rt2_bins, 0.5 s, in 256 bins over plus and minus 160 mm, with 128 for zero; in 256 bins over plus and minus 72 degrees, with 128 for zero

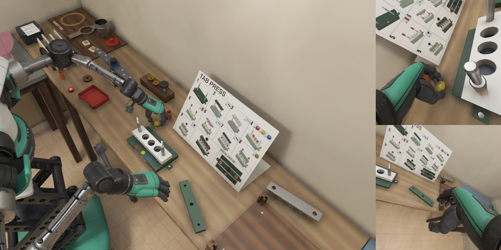R 439 -417 257, 0 0 -100, 100 -1 0, 63, tips 15 8 124, 21 85 125, 4 86 125, -12 86 122, -28 88 109. L 614 36 17, 0 -1 -100, -88 47 0, 23, tips 15 -27 124, 24 -65 126, 6 -65 125, -10 -40 61, -21 -39 55. Base. Camera 377 -839 1064, 26 59 -77, 91 -41 0

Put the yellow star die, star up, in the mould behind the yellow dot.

0 128 128 128 128 128 128 89 128 128 128 128 128 128 128 128 128 128 128 128 128 128 128 128 128 150 128 128 135 234 128 126 127 128 129 127 128 129 128 128 127 125 128 127 126 128 128 128
